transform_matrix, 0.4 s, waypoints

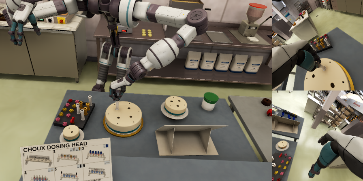R 675 -148 553, 0 0 -100, 100 0 0, 119, tips 21 -14 152, 30 130 154, 6 130 155. L 519 303 181, 1 1 -100, -42 91 0, 0, tips 20 -51 152, 30 -63 155, 6 -62 152. Base. Camera 1443 704 1021, -76 -23 -61, -35 93 8
right matrix: 0.001 1.000 0.000 0.675 1.000 -0.001 0.004 -0.148 0.004 0.000 -1.000 0.553; gripper: 0.119; thumb: 0.021 -0.014 0.152; index: 0.030 0.130 0.154; middle: 0.006 0.130 0.155
left matrix: -0.906 -0.424 0.005 0.519 -0.424 0.906 0.005 0.303 -0.007 0.003 -1.000 0.181; gripper: 0.000; thumb: 0.020 -0.051 0.152; index: 0.030 -0.063 0.155; middle: 0.006 -0.062 0.152
base: 0.000 0.000 0.000

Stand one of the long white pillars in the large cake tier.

right matrix: 0.001 1.000 0.000 0.678 1.000 -0.001 0.003 -0.148 0.003 0.000 -1.000 0.554
left matrix: -0.906 -0.424 -0.002 0.518 -0.424 0.906 0.000 0.302 0.002 0.001 -1.000 0.181; thumb: 0.023 -0.067 0.148; index: 0.030 -0.050 0.150; middle: 0.006 -0.062 0.153
